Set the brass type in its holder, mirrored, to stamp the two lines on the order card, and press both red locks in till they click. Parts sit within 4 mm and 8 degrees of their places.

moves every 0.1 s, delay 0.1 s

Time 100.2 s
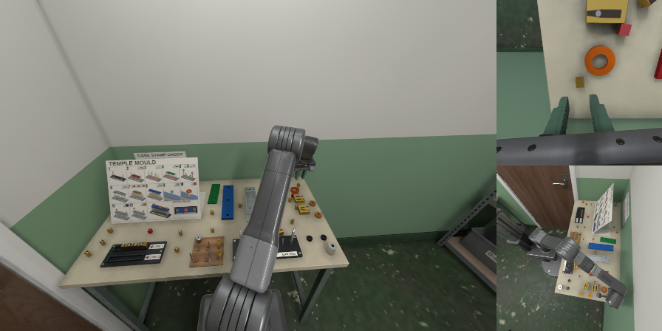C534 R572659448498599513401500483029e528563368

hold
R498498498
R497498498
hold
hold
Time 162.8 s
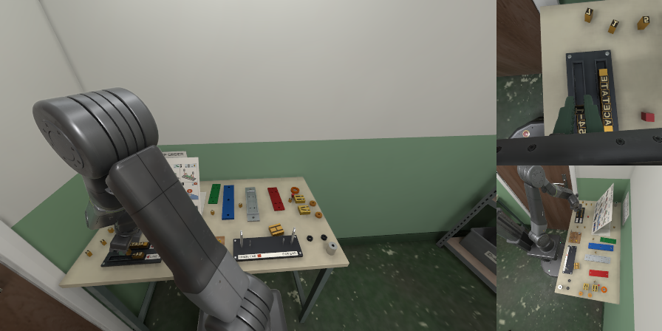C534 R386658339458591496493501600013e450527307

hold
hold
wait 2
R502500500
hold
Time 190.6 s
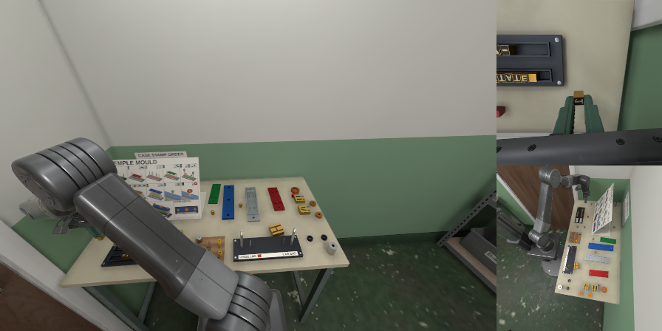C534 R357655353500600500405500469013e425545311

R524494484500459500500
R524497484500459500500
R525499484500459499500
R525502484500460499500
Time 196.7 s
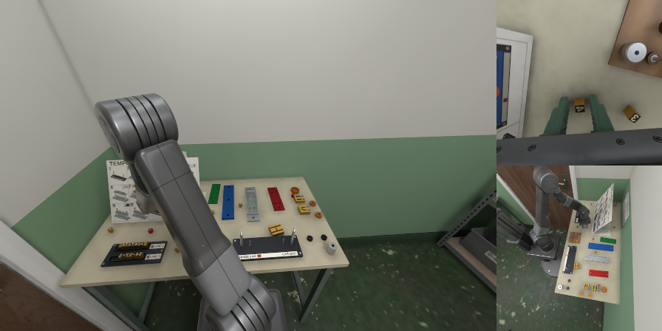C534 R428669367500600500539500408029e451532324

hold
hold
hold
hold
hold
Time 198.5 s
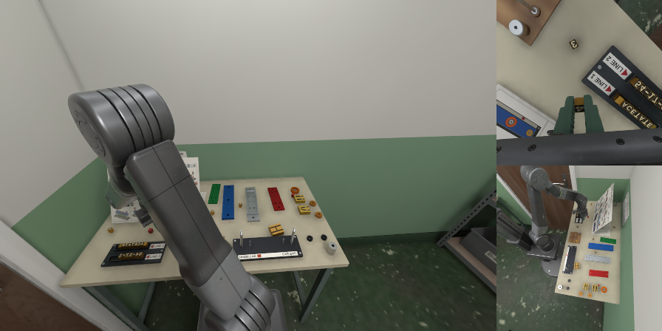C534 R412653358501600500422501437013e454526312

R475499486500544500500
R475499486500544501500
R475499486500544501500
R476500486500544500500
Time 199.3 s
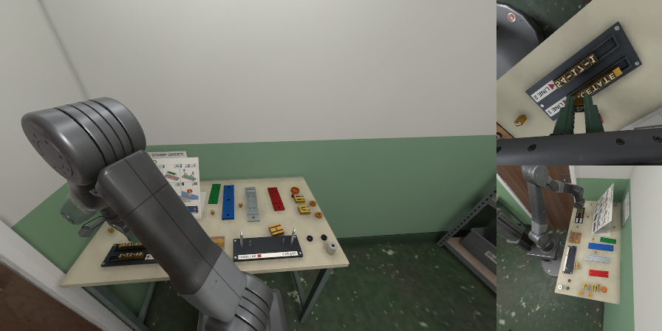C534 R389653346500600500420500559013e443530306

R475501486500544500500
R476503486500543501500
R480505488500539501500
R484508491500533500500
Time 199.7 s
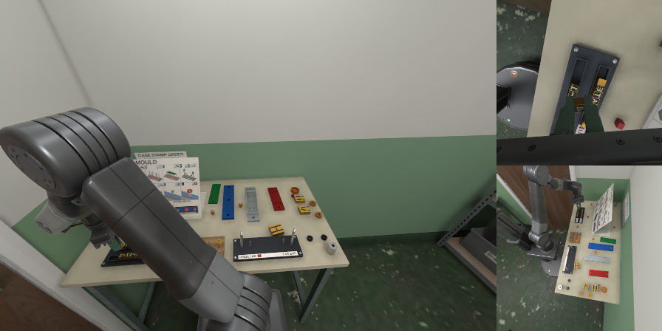C534 R379655340500600500470500595013e437534304

R489509495500523500500
R496509497500513501500
R500505499500506501500
hold
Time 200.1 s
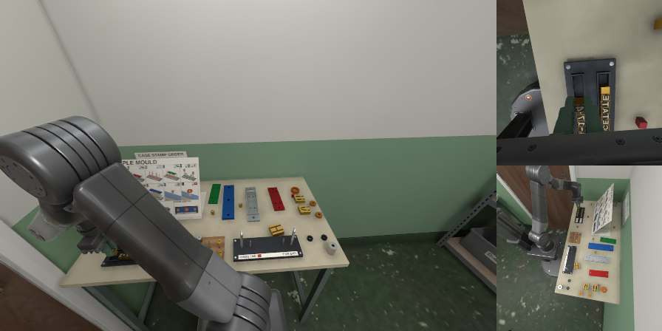C534 R376658339500600500493500600013e434536304

hold
hold
R501506500
R501512499
R501512499501499500500
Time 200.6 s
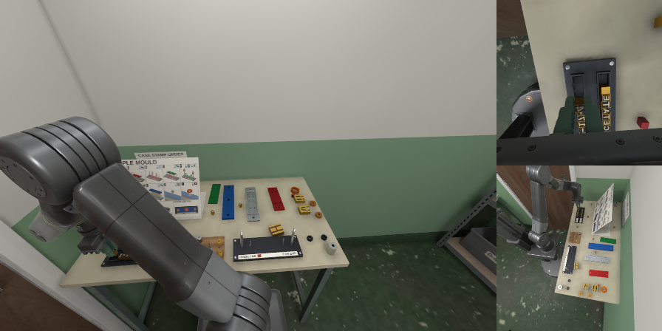C534 R376660339500600500493500600013e432537305

R501509500
R501507500
R501507500
R502506500
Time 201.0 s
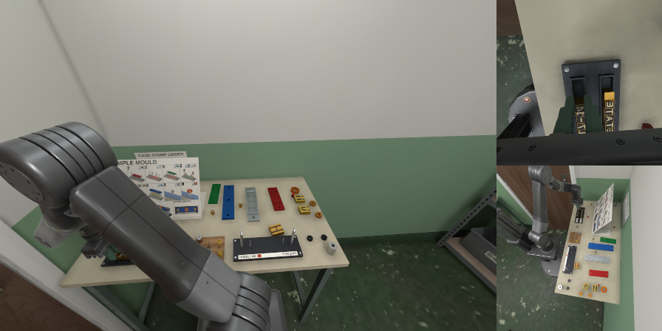C534 R376665339500600500493500600013e430539305

R503505500
hold
hold
R501500500
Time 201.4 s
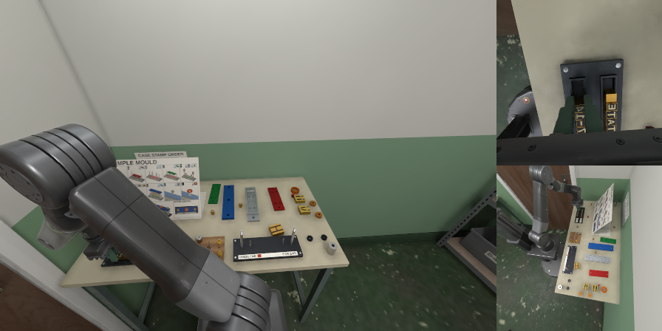C534 R376666339500600500493500600013e429539305

hold
R501500500500500500516
hold
hold
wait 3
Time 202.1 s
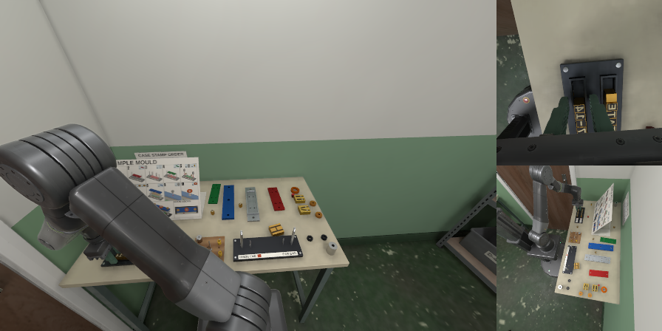C534 R376667339500600500493500600029e429539305

R501498500
R501491500
R499484502500497501500
R496481506500489501500
R492482512500480500500
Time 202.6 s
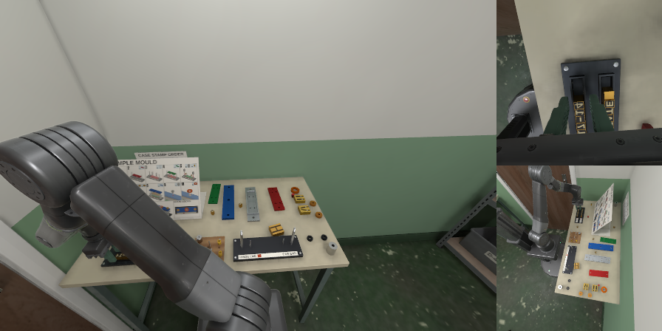C534 R376662340499600500489500599029e432537305

R485485520500470499500
R478489528500463499500
R475494533500459500500
R475498534499457500500
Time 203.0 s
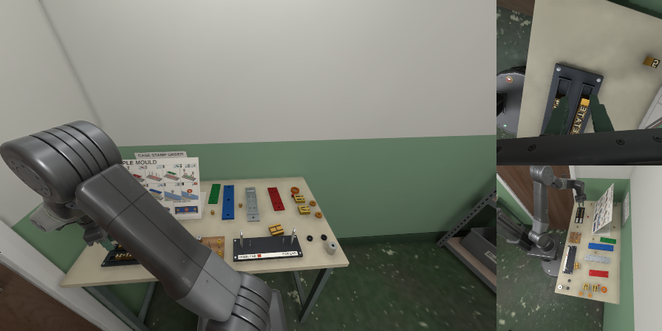C534 R368656349500600500445500583029e428542311

R475500534500457500500
R474501534500458500500
R475503532500460500500
R478505529500463501500
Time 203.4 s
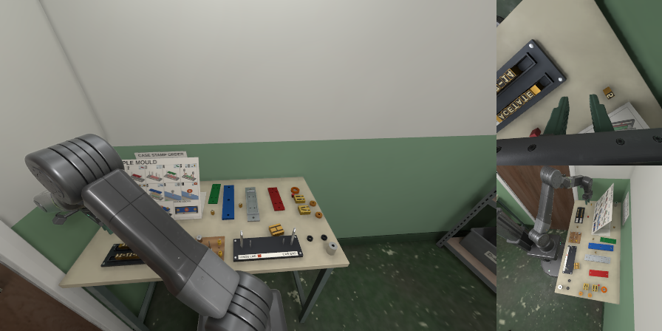C534 R357657364501600499406501534029e420553319

R484505522500471501500
R490505514500480501500
R495503506501490500500
R499501502501497500500
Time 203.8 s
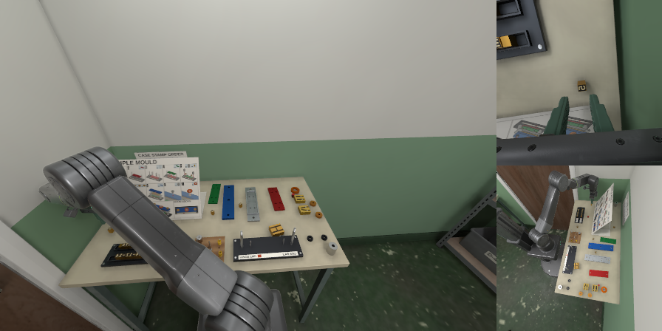C534 R350660373500600499400500496029e416560323

hold
hold
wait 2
R501498498
hold
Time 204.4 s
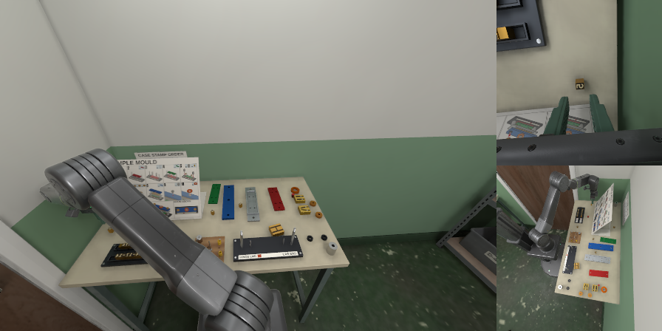C534 R350660373500600500400500495029e416560323

hold
hold
R500505497
R500512495
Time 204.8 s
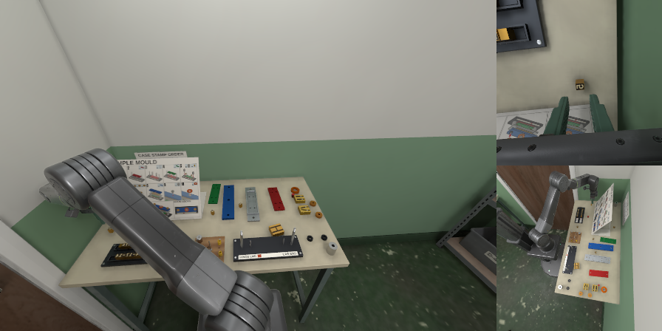C534 R350660372500600500400500495029e416560323

R500516495
R500516496
R500514497
R501510498
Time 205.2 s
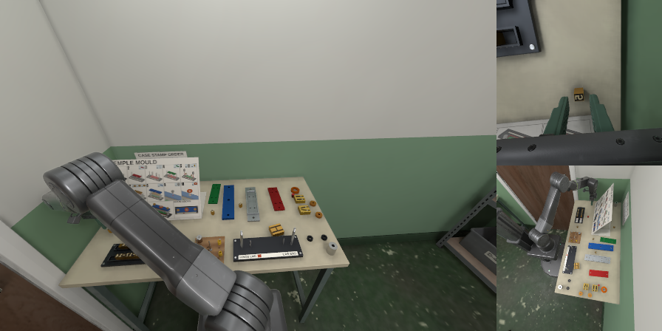C534 R349667371501600500400501495029e414563323

R501504499
hold
R501499500500500501500
hold
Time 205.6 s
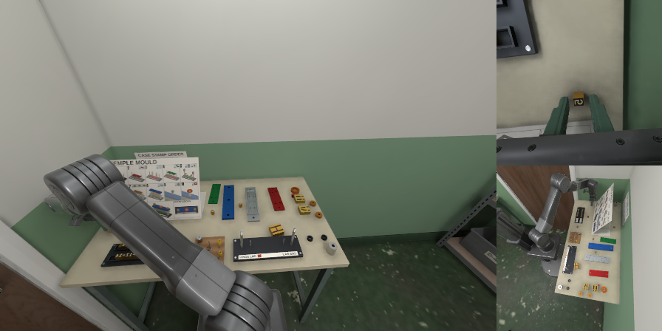C534 R349669371500600500400500495029e414563323

hold
R500499499500500500472
hold
R501499499
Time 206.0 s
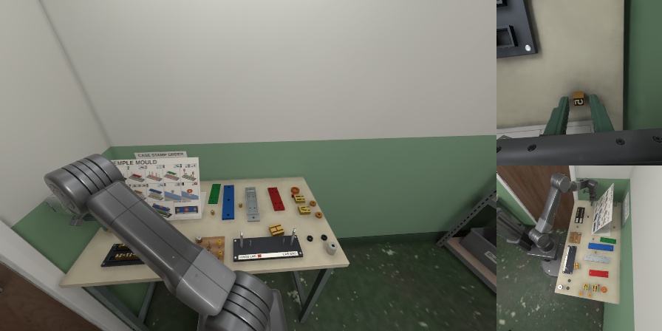C534 R349669371500600500400500495029e414563323

hold
hold
hold
R501497500
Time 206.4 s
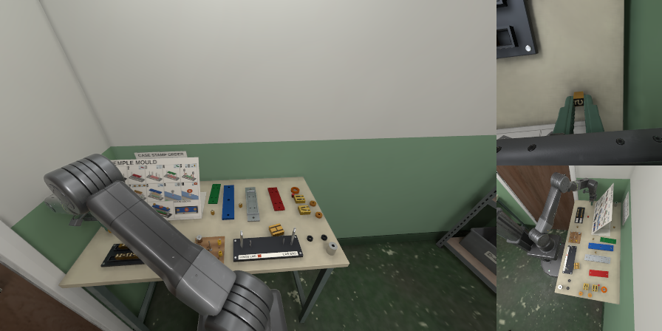C534 R349669371500600500400500495013e414563323

R501491499500499500500
R501484499500497500500
R502480497500490500500
R505478494500481500500
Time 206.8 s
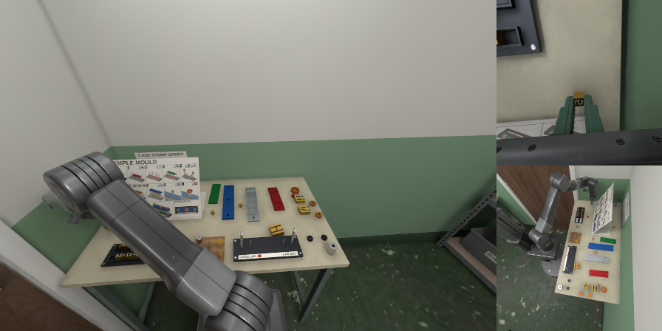C534 R350663371500600500401500488013e416560322

R509476488500473500500
R514474481500467500500
R520481473500463500500
R523489469500461500500
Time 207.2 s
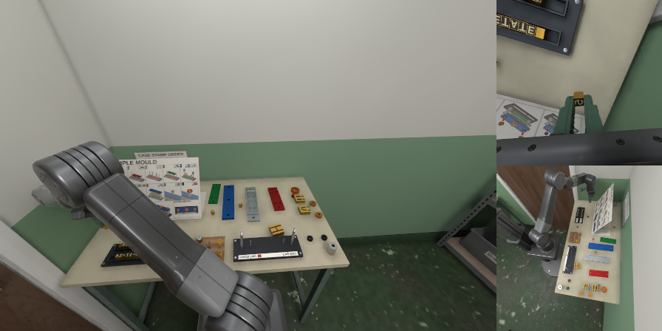C534 R355654363500600500417500444013e422550317

R524495467500461500500
R525498466500461500500
R525500466500461500500
R524502468500462500500
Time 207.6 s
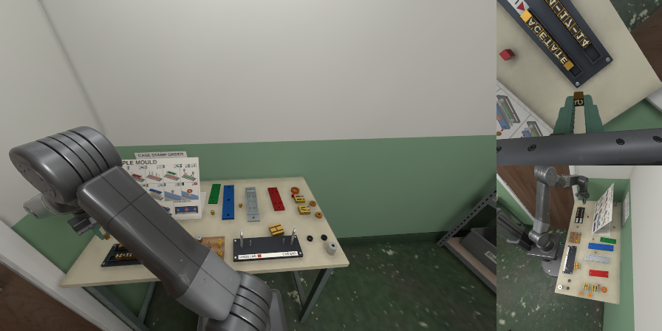C534 R365653349500600500462500407013e429540309

R520505473500466499500
R516508478500472499500
R510510486500481500500
R506509494500490500500
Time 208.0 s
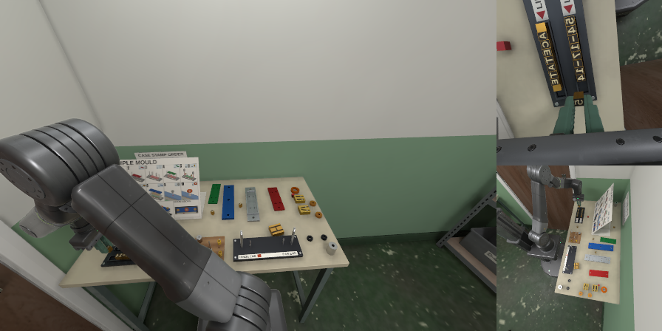C534 R372657339500600500503500400013e432537304

R503506498500496500500
hold
hold
hold
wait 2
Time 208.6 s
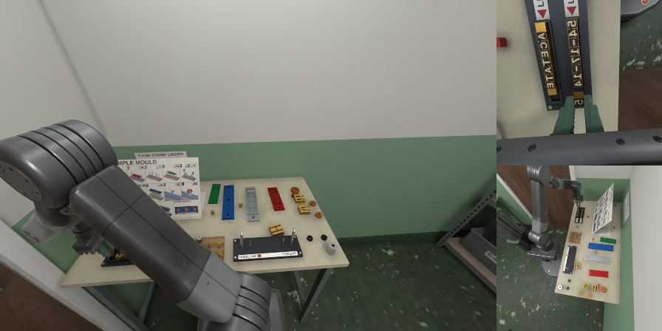C534 R373658339500600500507500400013e432537304

R500500501
hold
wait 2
R502505499
R503510499
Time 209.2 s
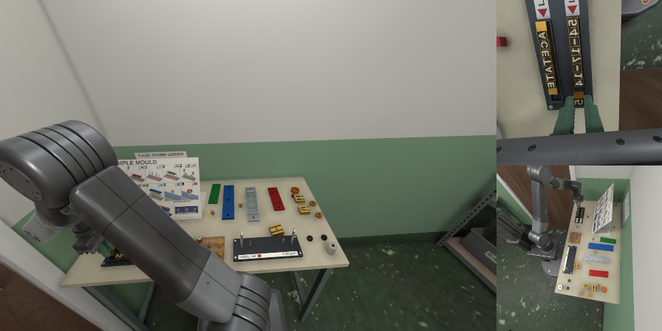C534 R372659339500600500507500400013e431538304

R502511499500499500500
R502509499
R501508500
R501507500
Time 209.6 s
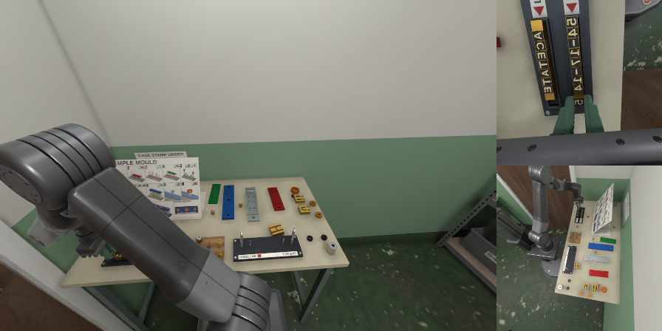C534 R373663339500600500508500400013e429539305

R502506500
R503505500
hold
hold
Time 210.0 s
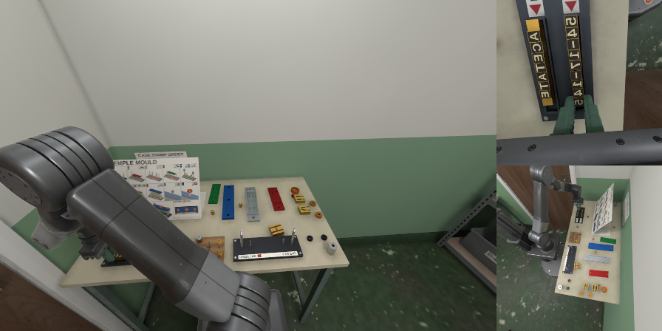C534 R373666339500600500508500400013e428540305

hold
R501500500500500500516
hold
hold
hold
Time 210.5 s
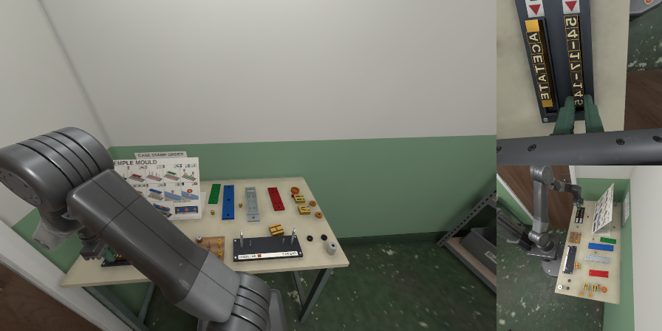C534 R373666339500600500508500400013e428540305

hold
hold
R501493500
R502484501
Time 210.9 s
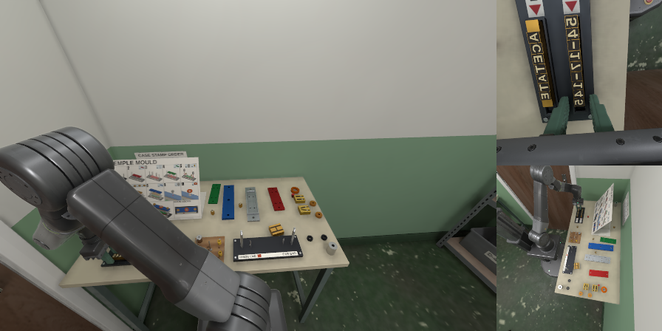C534 R374665339501600500508500400029e429540305

R507478511500502501500
R516477526500504501500
R523483538500505500500
R526492544500505500500
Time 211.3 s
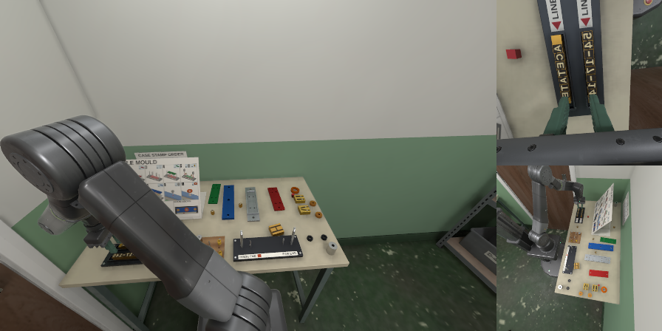C534 R379657349500600500503500400029e435536309

R526499545500505500500
R524503542500505500500
R520506533500504500500
R514507522
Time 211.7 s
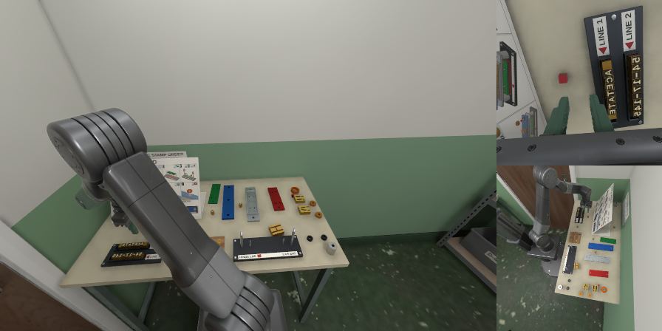C534 R389658366499600499496499400029e439537318

R508505512501501500500
hold
hold
R501499499
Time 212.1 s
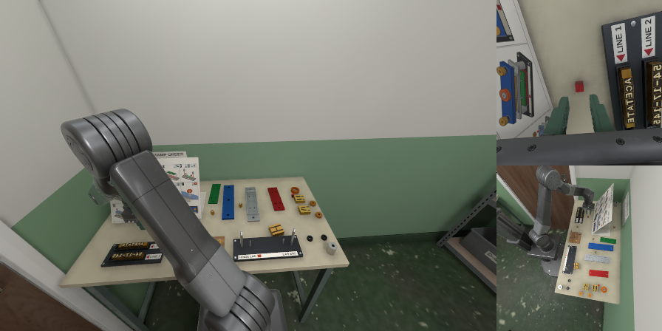C534 R391659369499600500495500400029e439538321

hold
R502502499
R502508499
R503514499
R503518499500500499500
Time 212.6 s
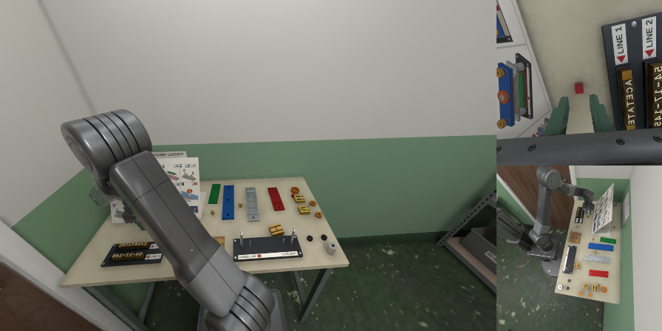C534 R391662369500600500495500400029e437539321

R503516498
R501511499
R501506499
hold
